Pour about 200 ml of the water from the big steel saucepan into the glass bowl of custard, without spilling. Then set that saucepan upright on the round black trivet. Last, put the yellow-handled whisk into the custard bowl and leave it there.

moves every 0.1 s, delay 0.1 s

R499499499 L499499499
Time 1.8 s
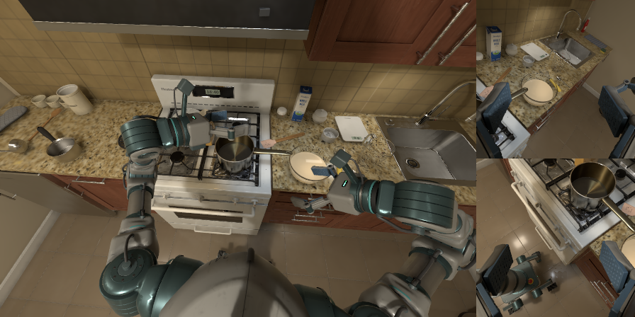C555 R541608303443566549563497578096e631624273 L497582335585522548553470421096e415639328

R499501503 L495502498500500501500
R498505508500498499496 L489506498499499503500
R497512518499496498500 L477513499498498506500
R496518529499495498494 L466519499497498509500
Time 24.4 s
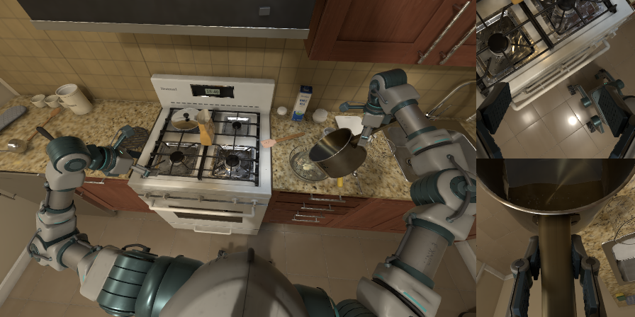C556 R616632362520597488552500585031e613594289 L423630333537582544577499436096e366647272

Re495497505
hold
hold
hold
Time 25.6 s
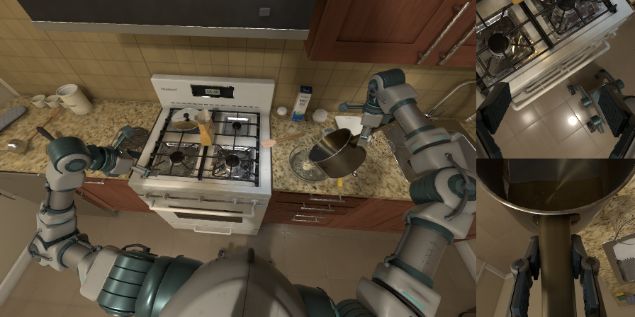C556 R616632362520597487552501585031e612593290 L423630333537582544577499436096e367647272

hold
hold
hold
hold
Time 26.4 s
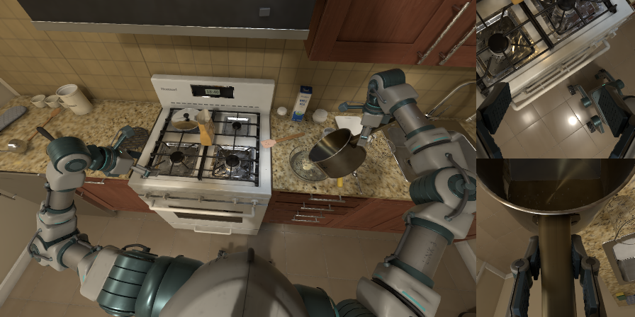C556 R616632362520597487552501585031e612593290 L423630333537582544577499436096e367647272

R500494497502500502500
R502495495503500503500
R505496493504500505500
R506496492504500507500
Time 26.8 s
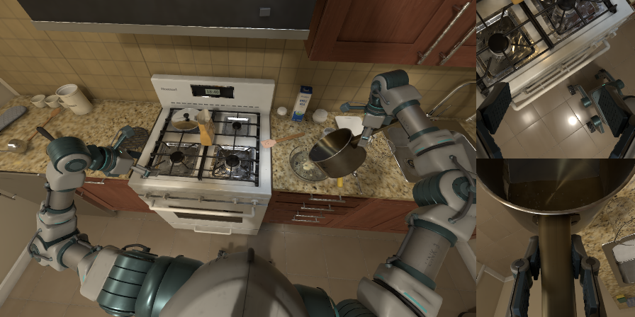C556 R617633362518598489552500585031e614593288 L423630333537582544577499436096e367647272

R508496492504500508500
R508497493505500507500
R508497493505500507500
R507497492505500508500
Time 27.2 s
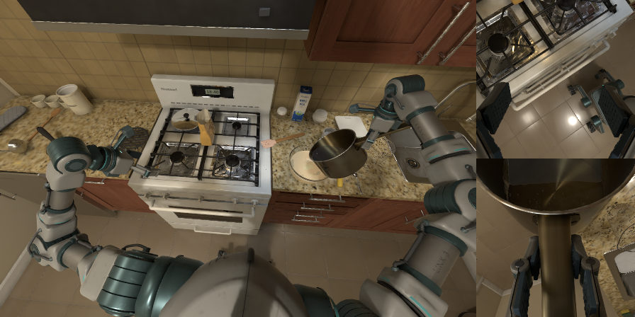C556 R621634360509600495552500585031e619595284 L423630333537582544577499436096e367647272

R508497491505500509500
R510498491507500510500
R510498491508500512500
R509498490508500513500
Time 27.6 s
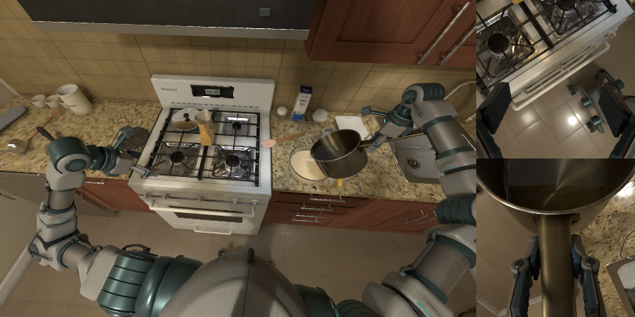C556 R625636357496600502552500585031e625598278 L423630333537582544577499436096e367647272

R500499489508500513500
R488501490509501512500
R471501490508502512500
R457502489508503513500
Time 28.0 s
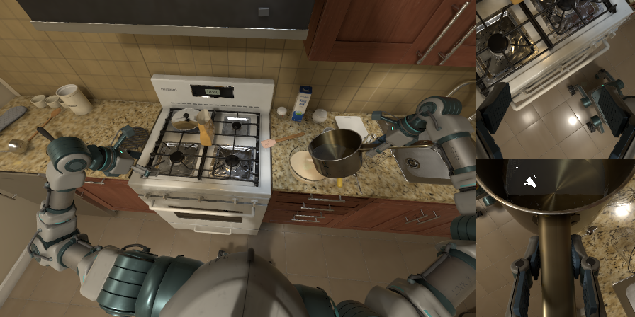C556 R623639354481597514553499585031e631603269 L423630333537582544577499436096e366647272

R451502490508502513500
R451502490507501513500e507508488
R451502490507502513500e506507488
R452503490508502512500e505508490
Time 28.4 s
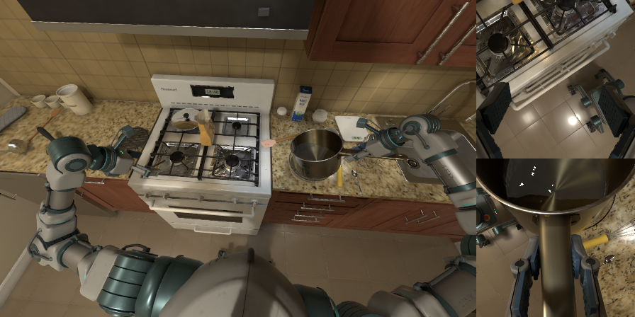C556 R603643350468592524557499582031e637608261 L423630334537582544577499436096e366647272

R451503490508502512500
R452502490508502513500
R452502490509502514500
R453503490509502513500
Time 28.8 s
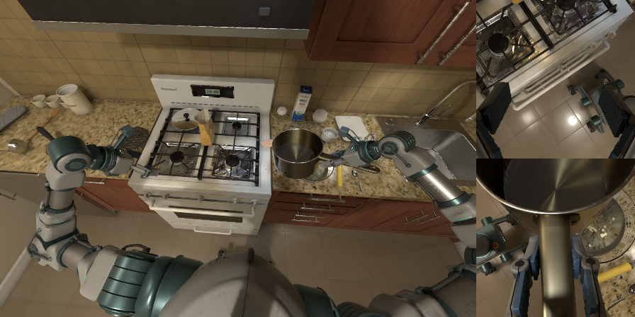C556 R583647347458584535562498579031e639611256 L423630334537582544577499436096e366646272

R453503490508501513500
R455503491508501512500
R461501492508500511500
R468500492507500510500e498505504
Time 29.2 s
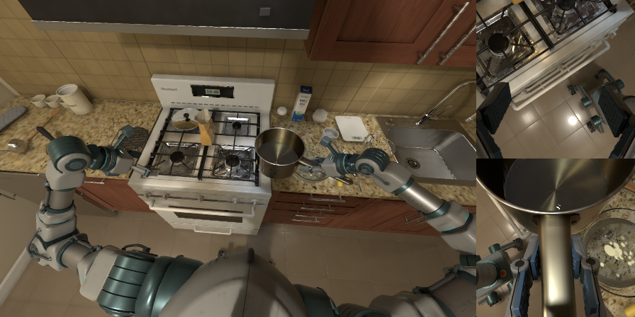C556 R564651344451575545566499575031e640614256 L423630334537582544577499436096e367646273

R477498494506499509500e499503503
R486497496505500507500
R494496497
hold
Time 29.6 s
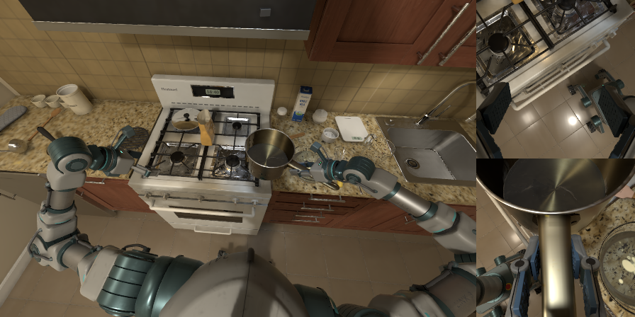C556 R556653342446570546566501575031e639615258 L423631334537582544577499436096e367647272

hold
R500494498
hold
hold
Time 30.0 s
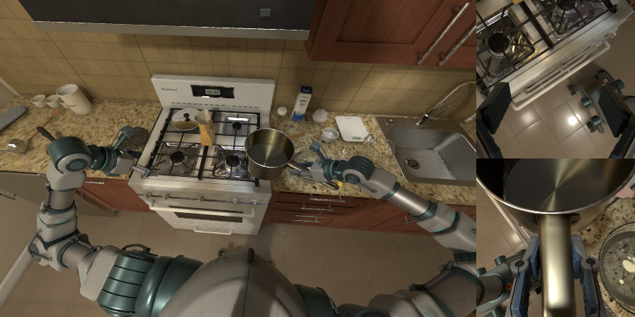C556 R555653342446571546566501575031e639615258 L423631334537582544577499436096e367647272

B500502500
R500495498504500505500 B500508500
B500516500
B500525500
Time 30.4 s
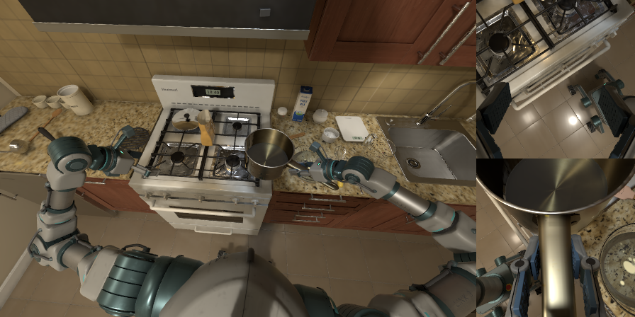C555 R555653343445570547566501575031e638615258 L423630334537582544577500436096e366647273

B500533500
B500540500
R491493499 B499547500
R495493498505500504500 L495500498500500500500 B499553500
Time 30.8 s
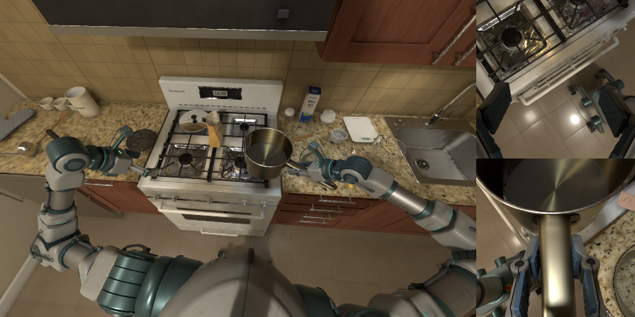C555 R553653343446570546566501575031e637615259 L421630334537582544577500436096e366648272

R497494497506500505500 B500558500
R497494497505499506500 B500561500
B499565500
R500495499504501504500 B499568500
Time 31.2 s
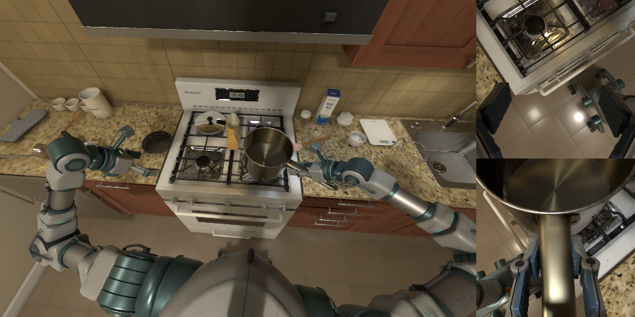C555 R554653342444568547565501576031e637616258 L422631334537582544577500436096e366647273

L498498498 B500569500
B500571501
B499570501
B499569500
